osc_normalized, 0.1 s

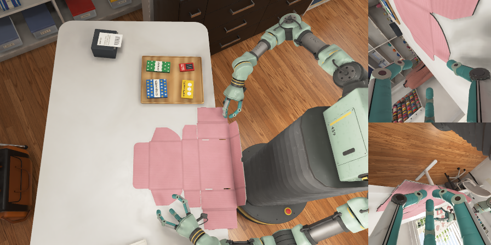R 419 -234 895, 19 65 -74, -26 76 60, 14, tips 0 -15 147, 13 7 147, -13 8 147. L 714 181 932, 61 -68 -41, -28 30 -91, 80, tips 0 48 147, 42 -24 147, -41 -24 147. Base. Camera 746 258 2100, -9 -35 -93, -100 5 8

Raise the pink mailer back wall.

[0.000, 0.000, 0.000, 0.000, 0.000, 0.000, 0.80, 0.000, 0.000, 0.000, 0.000, 0.000, 0.000, 0.000, 0.000, 0.000, 0.003, 0.004, -0.002, 0.000, 0.000, 0.000, -0.12, 0.000, 0.000, 0.000, 0.000, 0.000, 0.000, 0.000, 0.000, 0.000, 0.000, 0.000, 0.000]
